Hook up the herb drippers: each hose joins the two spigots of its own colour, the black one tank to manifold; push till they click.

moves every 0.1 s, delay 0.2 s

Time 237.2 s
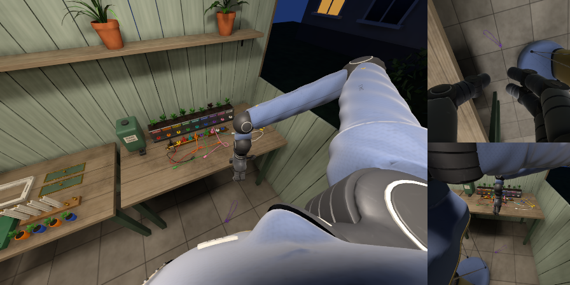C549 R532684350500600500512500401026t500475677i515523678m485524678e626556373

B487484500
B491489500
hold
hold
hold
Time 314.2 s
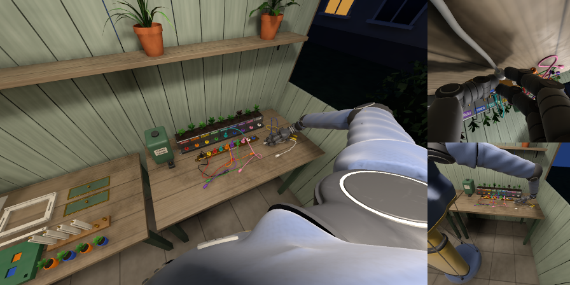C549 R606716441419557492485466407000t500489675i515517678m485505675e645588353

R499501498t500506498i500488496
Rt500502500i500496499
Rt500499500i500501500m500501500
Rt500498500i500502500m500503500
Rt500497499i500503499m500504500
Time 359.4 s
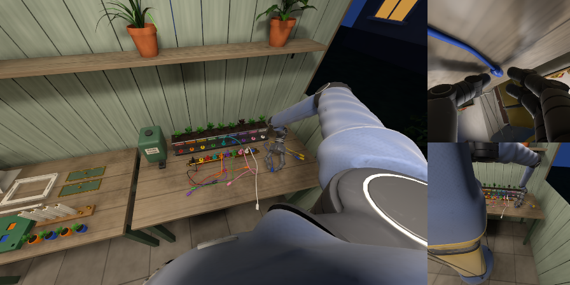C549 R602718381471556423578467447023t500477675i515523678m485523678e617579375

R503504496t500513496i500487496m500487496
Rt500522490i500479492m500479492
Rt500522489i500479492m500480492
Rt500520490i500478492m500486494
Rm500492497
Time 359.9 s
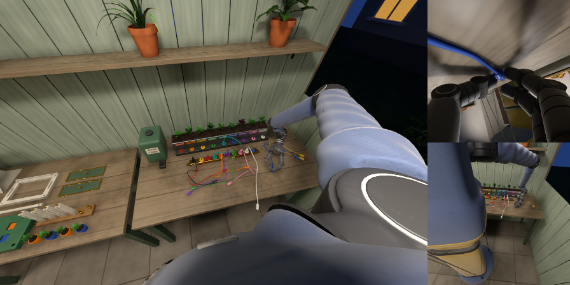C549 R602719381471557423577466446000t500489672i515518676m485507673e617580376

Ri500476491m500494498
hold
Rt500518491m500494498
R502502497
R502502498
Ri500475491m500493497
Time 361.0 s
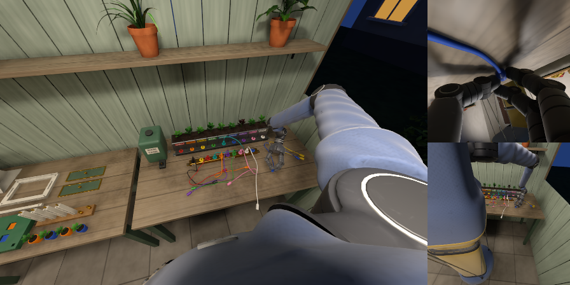C549 R603719382472557423577465446000t500492672i515519678m485502672e616581377

R502499498
R501495498
R500490498
R499487498t500517492i500475490m500493498
R499488497t500512494i500479492m500497499
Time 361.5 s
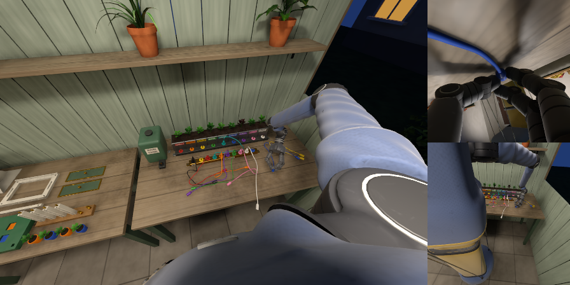C549 R603718381472557423577466446000t500492672i515519678m485502672e617578375

R499491498t500507497i500483494m500501501
Rt500505498i500486495m500503501
hold
Ri500485495m500501501
R499498497
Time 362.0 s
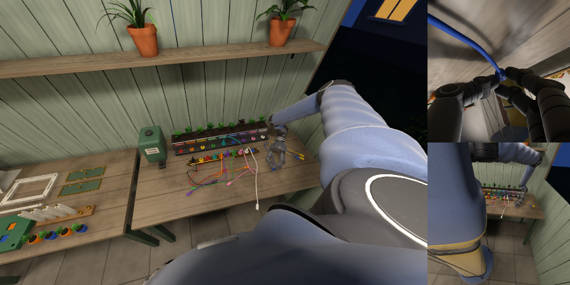C549 R603715382472557423577466446000t500490673i515519679m485504674e619576375

R499498497
R498494498t500508497
R496488499
R494483499500504500500
R493479499501510500500
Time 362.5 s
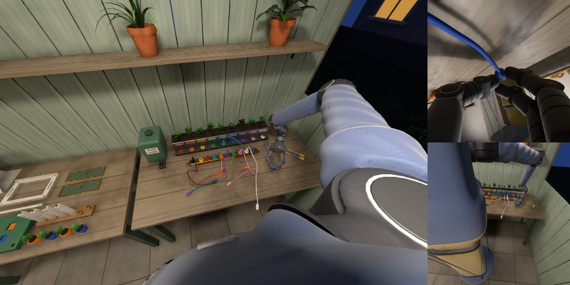C549 R602712382472557423577466446000t500490674i515518679m485505674e620574374

R494479498501515499500t500510496i500484494m500498499
R495482497501520499500e544491469
R495485497501522499500t500512494i500481493m500496498
R496486498502523499500t500515492i500479491m500494497
R494486498502524499500t500518490i500476490m500492496
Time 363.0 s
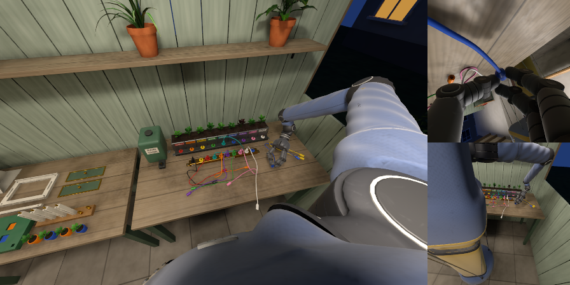C549 R598703382452559435558466426000t500491674i515519679m485504674e644567359

R494486498502525499500t500520489i500474489m500490495
R493487499502526499500t500522488i500472488m500489495
R492487499502526498500
R490486499503529495500i500471488
R487486499503531493500i500470487m500489495
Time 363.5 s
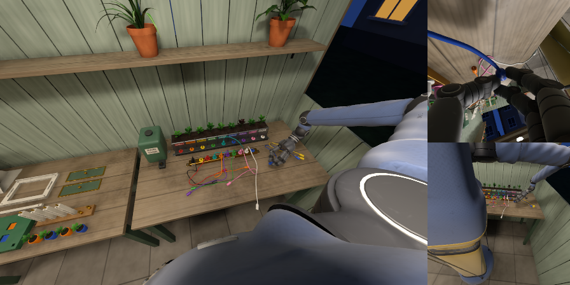C549 R594697383431563464518467407000t500492673i515519679m485502673e669563329

R484487499503533489500
R481490501502535485500
R479494502499536482500e511494472
R477498503496536481500
R478500506494534482500
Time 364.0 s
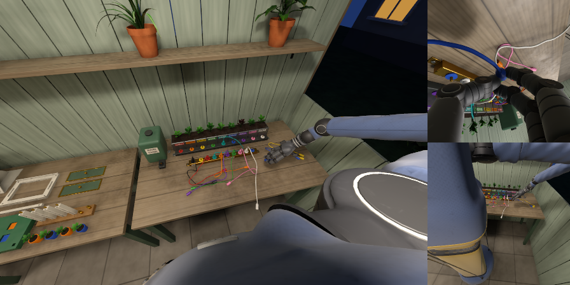C549 R585692386441580507454473416000t500492673i515518680m485501673e682554305

R481500509492533482500
R484500512490532484500
R487498515489531486500
R489498515487530487500
R491498517484532488500e463508561
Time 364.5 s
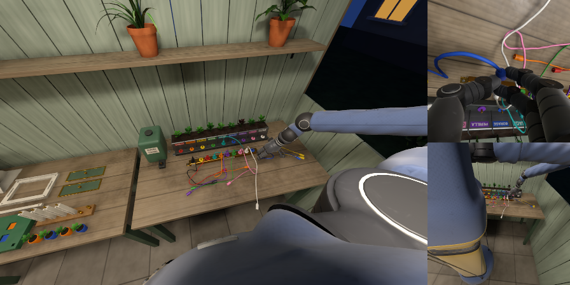C549 R577692392477596518408484464000t500492673i515518680m485501673e675558320

R493497520482534489500e459504561
R495496522480536492500
R497496522477537494500
R500496524475534497500
R501498526474530500500e458506542
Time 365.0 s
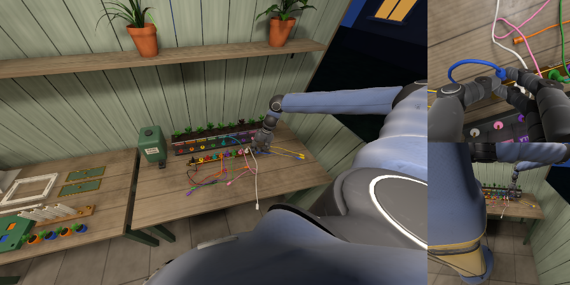C549 R575692402496599490405499531000t500492673i515518680m485501673e655562348

R501501526475520502500e451503545
R501501524478508503500t500520489i500472488m500491495e443503548
R500504522481503504500t500522487i500470486m500489494e438507545
R500508520485501503500e434512543
R501513516489500502500e435514536
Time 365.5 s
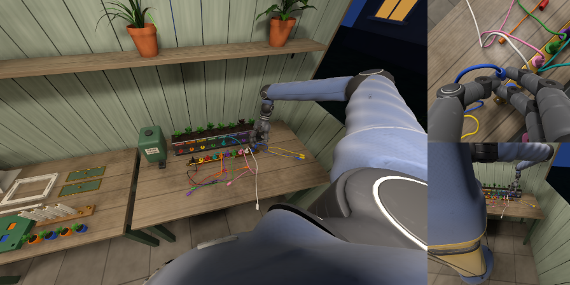C549 R575693415483585450419517556000t500492673i515518680m485501673e629564370

R500518512e449514526
R501520507499499500500t500521488i500471487m500490495e463514516
R502516502t500521489e474510509
R501509500t500521488e482507507
R500503498t500518490i500473488m500492496
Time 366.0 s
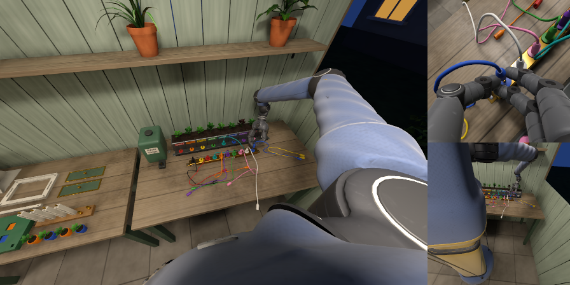C549 R576703421481579441418520553000t500492673i515518680m485501673e608568381

R499500498t500513493i500477491m500496498
Rt500508496i500482493m500501500
Rt500507497i500483494
Rt500508497
hold
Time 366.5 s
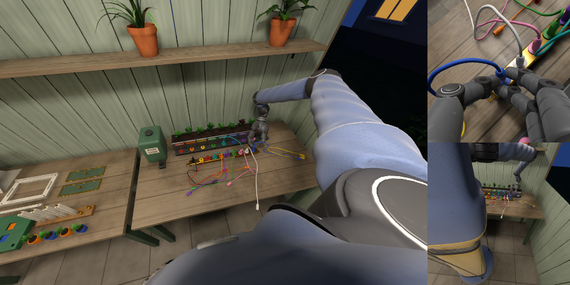C549 R576704422482579442418521553000t500491674i515518680m485503674e607569382

R500498497
R501498497
hold
hold
R498501498501499501500
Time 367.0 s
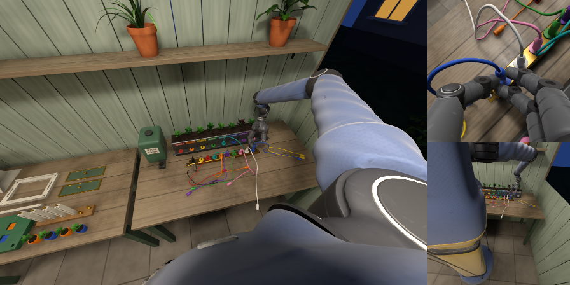C549 R577704421482579442418520553000t500491674i515518680m485503674e608569382

R498504498502498502500t500512494i500481492m500497499
R499505498i500480492
R499504498t500513494m500496499
R499504498
R500504498
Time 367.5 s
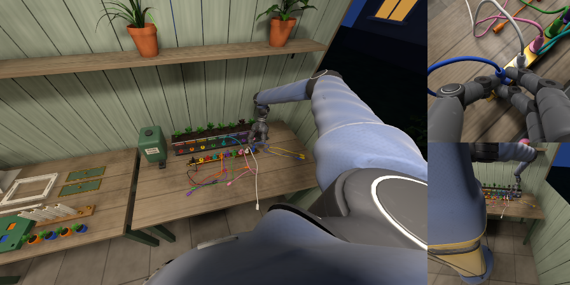C549 R576707422482580443417518552000t500491674i515518680m485503674e608570381

R500505497
R499505497
R499507497t500514493i500478492m500495498
R499508497t500518491i500475490m500492496
R500510496t500521488i500472488m500490494
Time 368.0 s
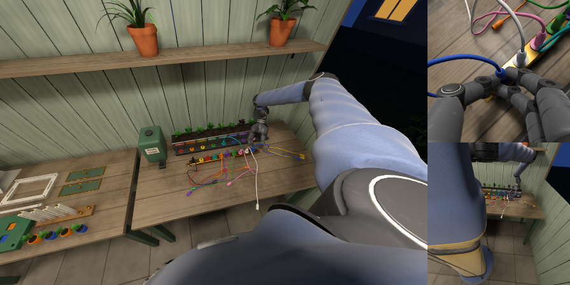C549 R576710422481580443417518552000t500491674i515518680m485502674e606573382

R500512495t500524487i500469486m500487493
R499510496t500527484i500466484m500485492
R499510496t500529481i500464482m500484491
hold
Rt500529482
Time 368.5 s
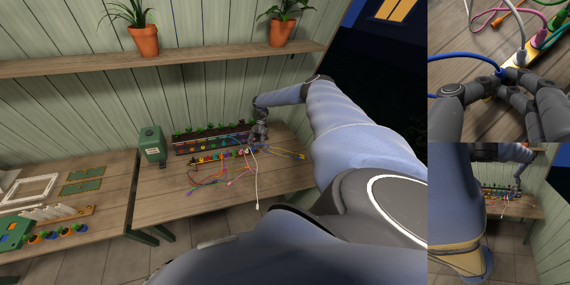C549 R577712423481580443417518552000t500492673i515517679m485500672e605575383

Ri500465483
hold
R500508496t500523487i500473488m500489494
R500505497t500508496i500490497m500496498
R500501498t500499500i500501500m500501500
R500499498t500498500i500502500m500502500
R500498497t500497500i500503499m500504500
R500497496t500497500i500503500m500505501
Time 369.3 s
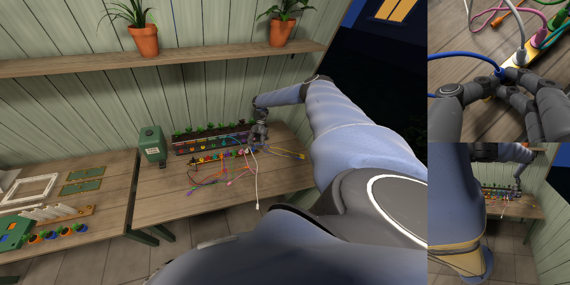C549 R577711422481580442417518552000t500490673i515519680m485500672e605574383

Rt500490502i500506499m500517504
R499496497t500490503i500504499m500519505
R499496498t500491503i500502499m500521506
R501493502t500494502m500520506
R503487507i500499500m500519506
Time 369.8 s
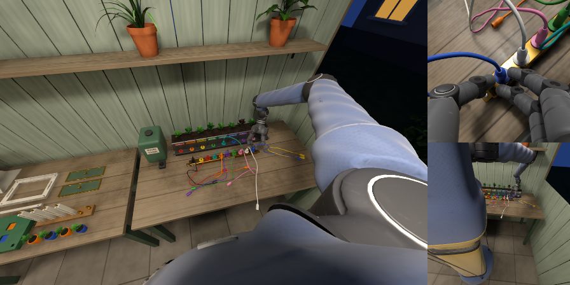C549 R576711422481580443417518552015t500480675i515524678m485511674e606573382

R504474511m500507502e482487511
R504461513m500498500e482475512
R504452508501498501500m500494499e493471507
R503450499501495503500e503472500
R502457487502491505500e515472495
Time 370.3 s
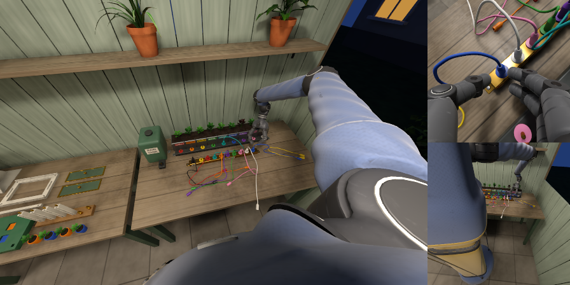C549 R578698427481580443416518552027t500476677i515523678m485527679e605561383

R500468477504485509500
R498480465507477514500
R495490455509470518500
R494499449510466520500
R494505449510464521500
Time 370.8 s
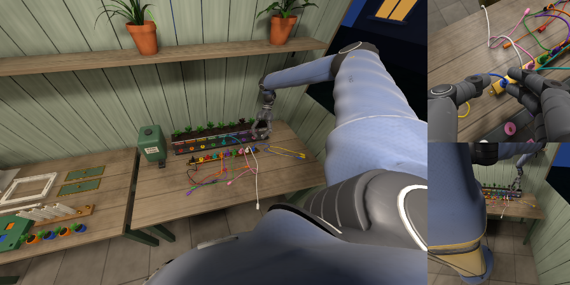C549 R579679417484583446403497525025t500476677i515523678m485524678e626544372

R494509448510463521500e534506475
R493510447510462520500e536515473
R493510447511461520500e533516471
R494510448510460519500
R494509447510459519500
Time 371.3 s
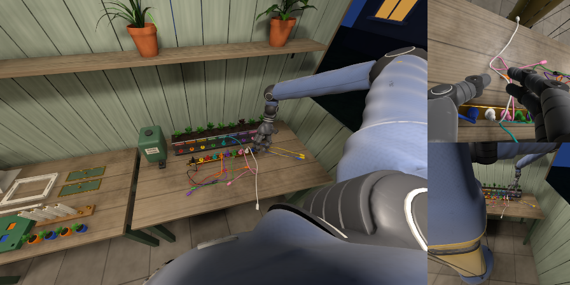C549 R575685389487587453420463453025t500476677i515523678m485524678e647549357

R493509447509460518500
R494510447509459517500
R494510448509458516500e515505482
R494510447508459515500e513504485
R494510447507458514500e510507486
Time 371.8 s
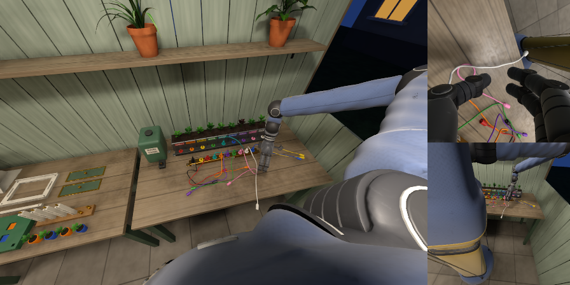C549 R573691361491592462493461408025t500476677i515523678m485523678e658552345

R494510447507458514500e510507488
R494510448507458513500
R494511447507457512500
R494514447506459511500
R494518452505468508500e496510505
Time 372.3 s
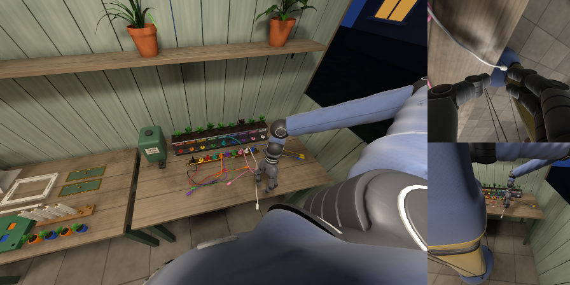C549 R570698332495595470571482432025t500476677i515523678m485523678e662556341

R495523459503478505500e493512510
R497526471501488503500e491512511
R499527483501496502500
R499521493
R500514497e501508498
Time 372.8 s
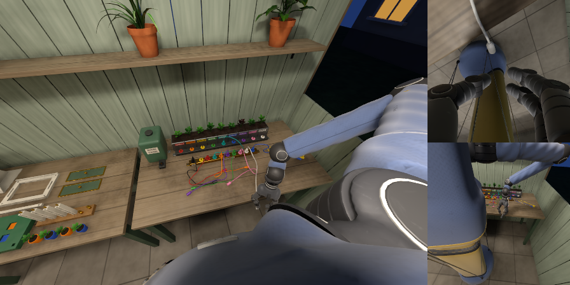C549 R568711311497597475595495470025t500476677i515523678m485523678e655563349

R500507499e504505495
R500501499500500500500e504502495
R499498499
hold
hold
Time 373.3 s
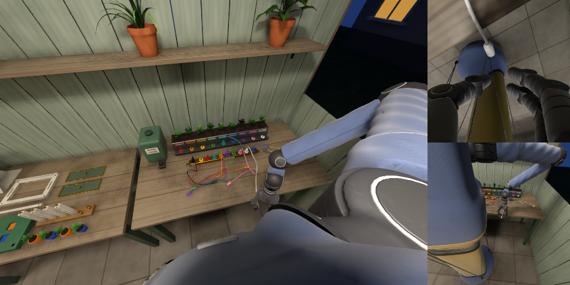C549 R568716310497597475595496470025t500476677i515523678m485523678e654566350

hold
R499499499
R499499500
hold
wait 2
R499501501
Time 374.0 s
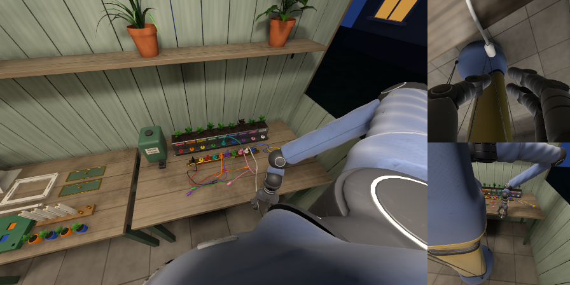C549 R568716311497597475595496470025t500476677i515523678m485523678e654566350

R499504504499501501500e506503493
R499507507e509508489
R499509510498502502500e510509487
R498510511498502502500e507508491
R497511512498502502500e505509493
R497511510e504510494
